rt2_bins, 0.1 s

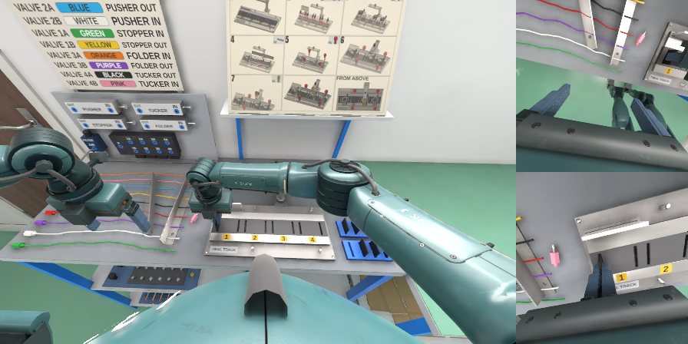R 415 141 51, 0 0 -100, -1 -100 0, 3. L 314 326 187, 0 0 -100, 0 -100 0, 110. Base. Head 2 44. Camera 111 2 564, 72 2 -70, 3 -100 0

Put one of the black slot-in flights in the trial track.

0 128 128 127 128 128 128 254 128 128 128 128 128 128 0 128 128 128 128 128
